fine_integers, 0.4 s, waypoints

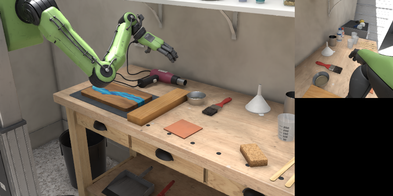R 506 -401 263, 45 3 -89, 5 -100 0, 96, tips 15 -36 106, 21 129 107, 4 130 108, -13 131 105. Camera -652 -1380 739, 67 62 -41, 67 -74 -4
50614,-40129,26330,-30414,-771,-7243,9600,1532,-3636,10609,2109,12950,10687,381,13014,10796,-1271,13054,10453

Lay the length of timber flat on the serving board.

50662,-40067,15697,-30433,-752,-7235,9600,1521,-3658,10587,2096,13019,10727,388,13042,10875,-1259,13015,10502
